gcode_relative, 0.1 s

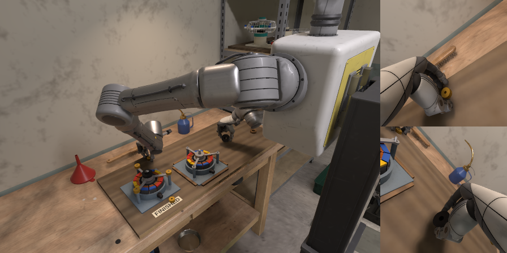R 493 -173 72, 2 -9 -100, 98 18 1, 23, tips 14 22 134, 16 74 135, 7 49 68, -11 46 60. L 691 195 34, 0 -1 -100, -100 -1 0, 39, tips 14 -23 134, 25 -78 135, 7 -78 135, -11 -43 72. Base. Camera -173 654 709, 67 -58 -47, -67 -74 -4

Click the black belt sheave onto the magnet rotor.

T1 G91 G1 X3.7 Y-5.1 Z0.0 A-3.3 B-0.9 C2.2 S8.0
T1 M100 (thumb) -1.0 -0.1 0.8
T2 G91 G1 X0.0 Y0.0 Z0.0 A0.0 B0.0 C0.0 S38.8
